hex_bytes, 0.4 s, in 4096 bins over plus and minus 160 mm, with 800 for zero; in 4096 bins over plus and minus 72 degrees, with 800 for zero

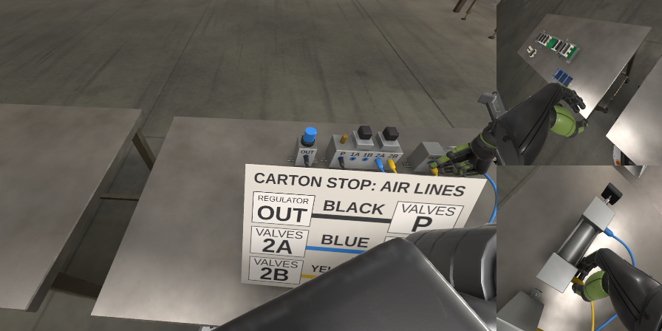R 570 521 403, -57 81 11, 82 58 0, 9, tips 12 34 124, 23 59 125, 6 58 125, -10 43 56, -22 42 51. L -411 233 119, 27 96 -4, 86 -26 -44, 20, tips 15 -30 125, 24 -64 125, 6 -64 125, -10 -40 66, -21 -39 60. Base. Head -23 52. Camera 577, 0 79 62, 100 0 0

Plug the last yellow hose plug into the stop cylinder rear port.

7B58037F7800800800FFF7DE6F185A81488683080588C83D8008008008008008008037FE801800800800CC48008008008008008008008008008008008008008008008017FF802800800
